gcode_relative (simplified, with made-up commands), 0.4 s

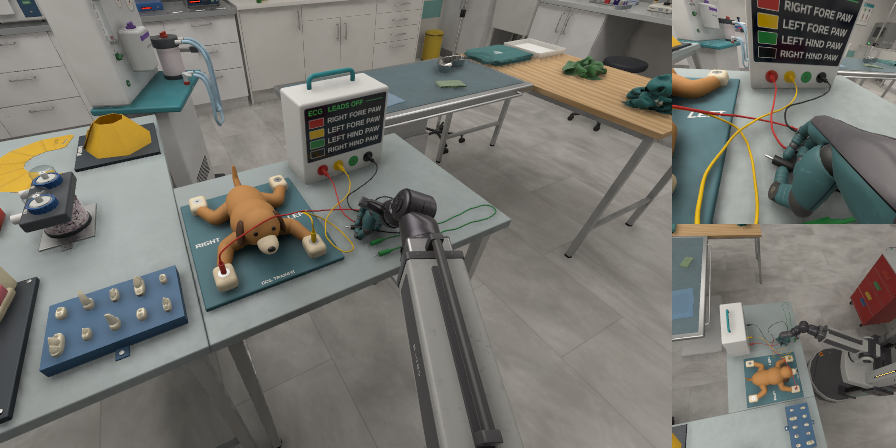R 659 98 847, 3 50 -87, 99 -11 -3, 0, tips 18 34 104, 19 60 104, 6 36 86, -8 31 78, -18 32 70. Base. Camera 37 169 1438, 74 -2 -67, -3 -100 0

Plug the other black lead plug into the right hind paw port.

G91 G1 X-0.1 Y0.6 Z-3.9
M100 (thumb) 0.5 5.4 -2.6
M100 (index) 0.7 -5.5 -3.0
M100 (middle) 0.0 -0.7 -2.6
M100 (ring) 0.0 -1.0 -2.0
M100 (little) 0.8 -0.3 -2.6
